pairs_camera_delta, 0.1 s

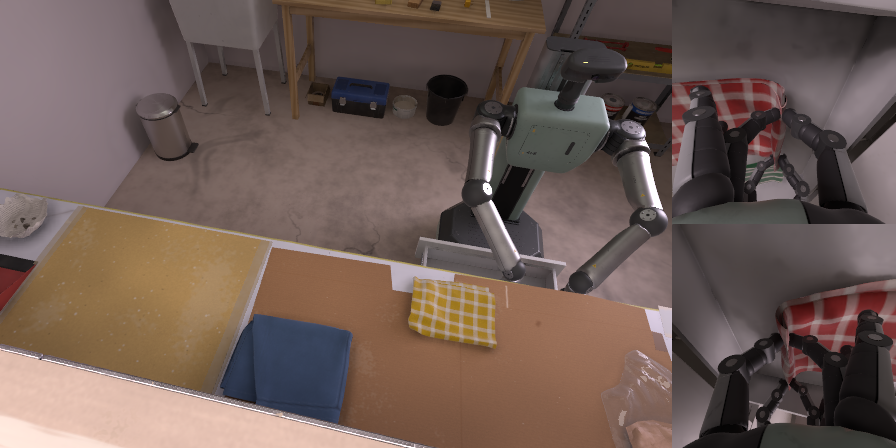R 623 405 1580, 11 80 59, 21 -59 78, 1, tips 0 -9 144, 23 86 142, 0 9 144, -23 78 145. L 734 426 1562, -23 75 63, -21 59 -78, 0, tips 0 7 145, 23 -86 142, 0 -11 148, -23 -78 145. Base. Camera 1979, 1 -61 -79

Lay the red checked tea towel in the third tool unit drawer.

R: position x=+0 y=+3 z=+2 rotation rx=-0.1 ry=+0.0 rz=+0.0 grip=-1 thumb thumb_x=+0 thumb_y=+21 thumb_z=-12 index index_x=+0 index_y=+1 index_z=+0 middle middle_x=+0 middle_y=-30 middle_z=-18 ring ring_x=+0 ring_y=+0 ring_z=+0 | L: position x=+0 y=+3 z=+2 thumb thumb_x=+0 thumb_y=-23 thumb_z=-14 index index_x=+0 index_y=-3 index_z=-2 middle middle_x=+0 middle_y=+38 middle_z=-25 ring ring_x=+0 ring_y=+0 ring_z=-1 | base forward=+0 left=+0 turn_left=+0.0
